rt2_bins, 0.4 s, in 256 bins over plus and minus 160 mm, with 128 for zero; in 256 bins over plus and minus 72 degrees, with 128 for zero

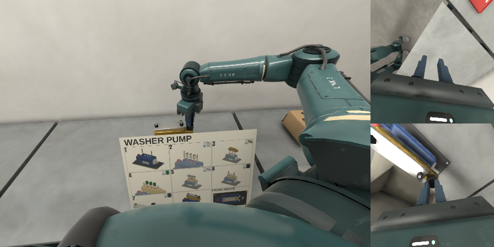R 457 -267 179, -1 0 -100, 46 -89 0, 14. L 468 372 270, 0 1 -100, 100 0 0, 28. Base. Head -30 45. Camera 100 -40 590, 61 -35 -71, -50 -87 0

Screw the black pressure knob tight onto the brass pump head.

0 128 128 123 128 128 86 223 128 128 128 128 128 128 190 128 128 128 128 128
